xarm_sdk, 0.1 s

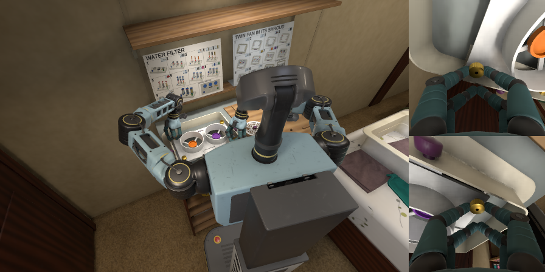R 419 -45 75, -22 28 -94, -78 -62 -1, 17, tips 18 -16 131, 19 18 130, -19 7 127, -19 -5 126. L 520 273 73, -14 22 -96, -85 -53 0, 17, tips 19 16 130, 19 -18 131, -19 -5 127, -19 6 127. Base. Camera -240 205 828, 69 -10 -72, -20 -98 -6
right.set_servo_cartesian([419.0, -45.1, 74.8, -179.5, 20.8, -51.2])
right.set_gripper_position(133)
right.move_thumb(18.2, -16.0, 130.7)
right.move_index(18.6, 17.6, 130.3)
right.move_middle(-18.6, 7.0, 127.1)
right.move_ring(-18.6, -4.8, 126.4)
left.set_servo_cartesian([520.0, 273.2, 73.4, -180.0, 15.3, -58.1])
left.set_gripper_position(131)
left.move_thumb(19.0, 15.9, 130.0)
left.move_index(18.6, -17.5, 131.0)
left.move_middle(-18.6, -5.4, 127.2)
left.move_ring(-18.6, 6.2, 126.9)
base.move(0.0, 0.0, 0.0)

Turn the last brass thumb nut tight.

right.set_servo_cartesian([427.6, -44.7, 78.8, -179.9, 29.4, -85.9])
right.set_gripper_position(20)
right.move_thumb(18.3, -1.9, 124.9)
right.move_index(18.6, -2.1, 121.6)
right.move_middle(-18.6, -0.9, 123.2)
right.move_ring(-18.6, 2.1, 122.6)
left.set_servo_cartesian([528.2, 273.6, 74.8, -180.4, 19.2, -86.7])
left.set_gripper_position(19)
left.move_thumb(18.8, 3.7, 125.3)
left.move_index(18.6, 4.3, 121.7)
left.move_middle(-18.6, 4.4, 122.1)
left.move_ring(-18.6, -3.2, 122.8)
base.move(-0.1, 0.0, 0.0)
